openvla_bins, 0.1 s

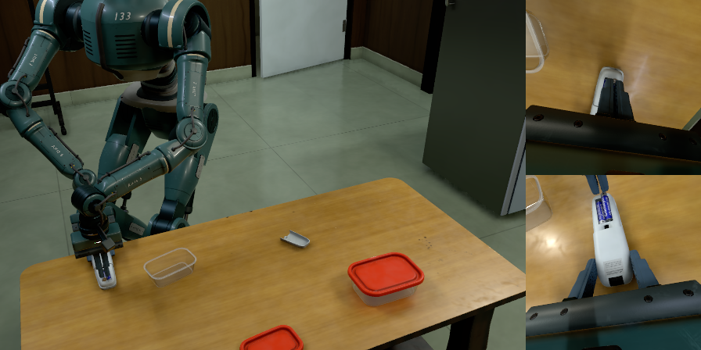R -437 214 1391, 28 93 -22, -92 20 -33, 49. L -395 239 1283, 1 87 50, -92 21 -34, 3. Base. Camera 1385, -2 -87 -50

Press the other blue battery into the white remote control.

128 128 128 128 128 128 90 129 128 127 135 126 131 10 128 128 128
